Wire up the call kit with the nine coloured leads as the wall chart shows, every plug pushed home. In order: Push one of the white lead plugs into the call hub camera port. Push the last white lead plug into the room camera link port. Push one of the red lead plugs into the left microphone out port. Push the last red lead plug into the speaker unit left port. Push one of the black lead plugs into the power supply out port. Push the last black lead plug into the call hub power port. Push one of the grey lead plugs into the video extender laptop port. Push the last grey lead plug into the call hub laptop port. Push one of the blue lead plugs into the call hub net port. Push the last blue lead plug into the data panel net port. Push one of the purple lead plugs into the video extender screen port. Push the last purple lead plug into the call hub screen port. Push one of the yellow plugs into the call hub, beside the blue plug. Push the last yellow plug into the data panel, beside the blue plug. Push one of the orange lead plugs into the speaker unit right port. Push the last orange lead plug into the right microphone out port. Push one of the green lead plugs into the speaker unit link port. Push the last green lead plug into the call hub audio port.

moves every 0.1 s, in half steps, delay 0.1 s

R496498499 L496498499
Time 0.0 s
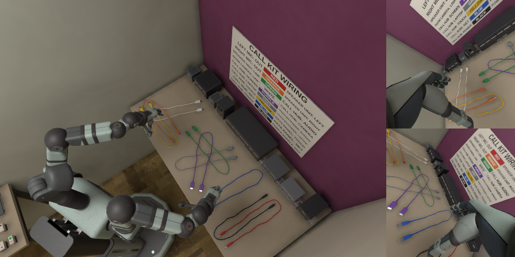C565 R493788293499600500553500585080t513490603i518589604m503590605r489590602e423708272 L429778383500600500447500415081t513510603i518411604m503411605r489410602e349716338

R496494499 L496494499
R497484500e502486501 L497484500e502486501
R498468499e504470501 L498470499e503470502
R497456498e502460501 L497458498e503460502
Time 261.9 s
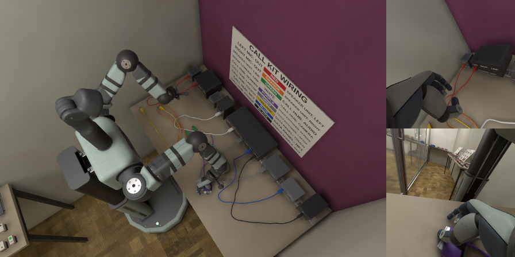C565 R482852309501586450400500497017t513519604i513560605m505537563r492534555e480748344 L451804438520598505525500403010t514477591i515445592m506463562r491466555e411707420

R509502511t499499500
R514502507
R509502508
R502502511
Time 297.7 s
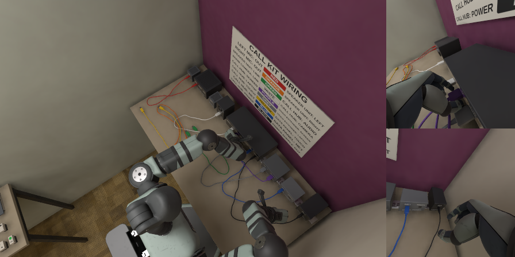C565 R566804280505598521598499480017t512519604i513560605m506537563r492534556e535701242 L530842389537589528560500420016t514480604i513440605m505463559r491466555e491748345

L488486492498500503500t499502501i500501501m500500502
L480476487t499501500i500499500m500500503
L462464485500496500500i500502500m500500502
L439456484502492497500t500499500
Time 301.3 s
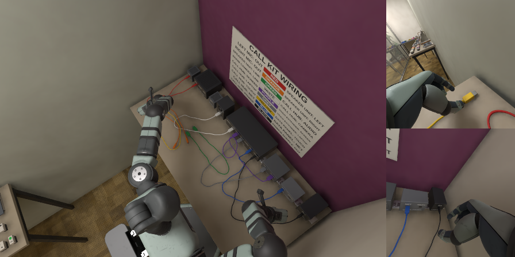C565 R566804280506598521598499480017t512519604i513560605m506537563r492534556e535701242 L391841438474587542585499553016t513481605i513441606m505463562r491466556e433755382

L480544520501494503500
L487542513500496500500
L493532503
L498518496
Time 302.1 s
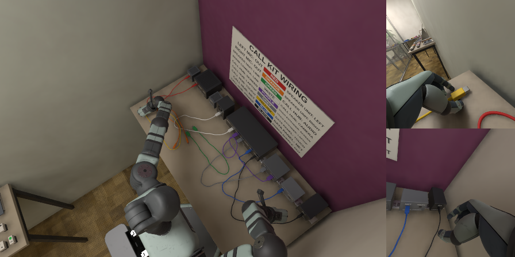C565 R566804280506598521598499480017t512519604i513560605m506537563r492534556e535701242 L387853442472587541583500556016t513481605i513441606m505463562r491466556e433777377

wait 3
L499496494
Lt499500499
L499496494
hold
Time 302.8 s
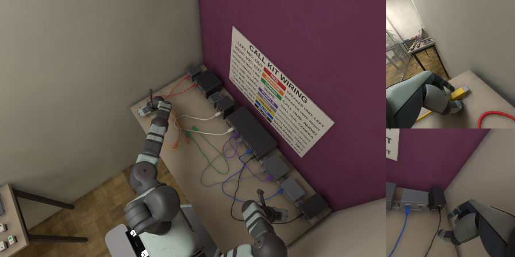C565 R566804280506598521598499480017t512519604i513560605m506537563r492534556e535701242 L387852442472587541583500556016t513480605i513441606m505463562r491466556e433777377

hold
Lt501499501i500504500
Lt501496501i500506500
Li500506500
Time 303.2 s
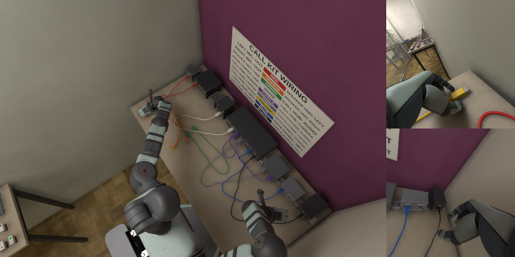C565 R566804280506598521598499480017t512519604i513560605m506537563r492534556e535701242 L387852442472587541583500556015t512480604i513443606m505463562r491466556e433777378

Lt500495500i500507500
Lt500495500i501507500
Lt500494500i501507500
Lt500496500
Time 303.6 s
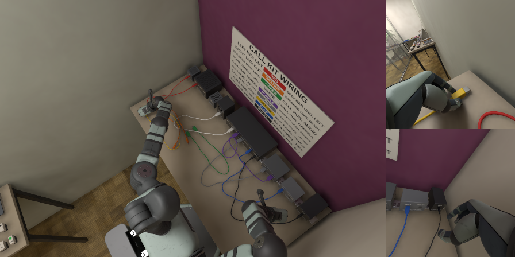C565 R566804280506598521598499480017t512519604i513560605m506537563r492534556e535701242 L387852442472587541583500556006t513475605i513450606m505463562r491466556e433777378

Lt500491497i501510496r500500499
Lt501481493i503520491m500500497r500500497
Lt503472487i505528485
Lt504472487
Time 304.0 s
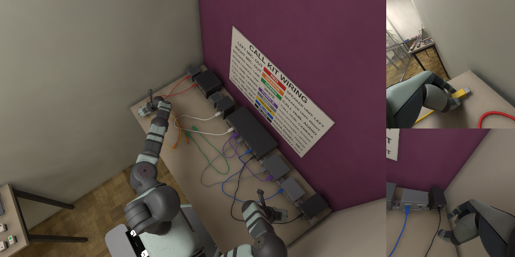C565 R566804280506598521598499480017t512519604i513560605m506537563r492534556e535701242 L387852442472587541583500556004t512474605i515452606m505463561r491466554e433777378

Lt505471487i504528485m500500497r500500498
Lr500500498
Lm500500497r500500498
hold
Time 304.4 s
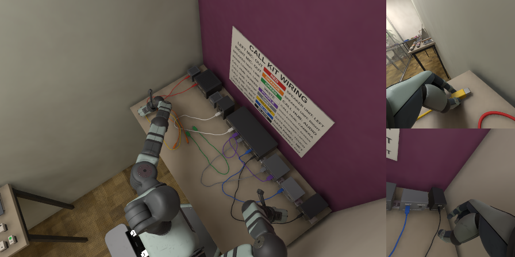C565 R566804280506598521598499480017t512519604i513560605m506537563r492534556e535701242 L387852442472587541583500556003t511473604i513452606m505463557r491466551e433777378

Lm500500498r500499498
hold
Lt506472487m500500498r500499498
hold
Lm500500498r500499498
hold
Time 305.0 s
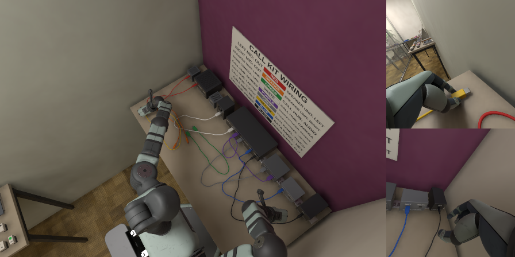C565 R566804280506598521598499480017t512519604i513560605m506537563r492534556e535701242 L387852442472587541583500556003t512473604i513452606m505463555r491465549e433777378

L501494496
L501488496
L501476496
L503452495502504501500
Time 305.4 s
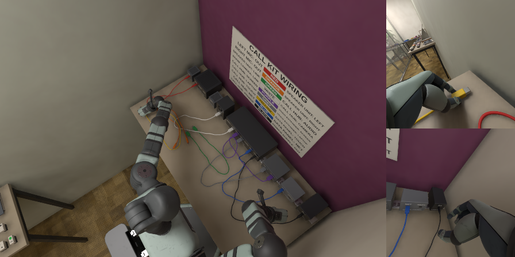C565 R566804280506598521598499480017t512519604i513560605m506537563r492534556e535701242 L387852442472587541583500556003t513473604i513452606m505463553r491464547e434775378

L509432494503508502500
L526424489505518503500
L539424487508526505500
L556426487513536506500
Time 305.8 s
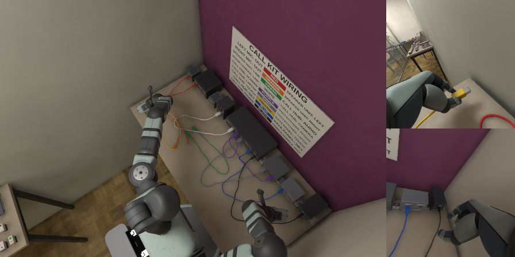C565 R566804280506598521598499480017t512519604i513560605m506537563r492534556e535701242 L390839441474585545587500550003t513473604i513452606m505463553r491464547e432756382

L574428486516546505500
L586430485518554505500
L591432485522558503500
L592430483523560501500e491432480
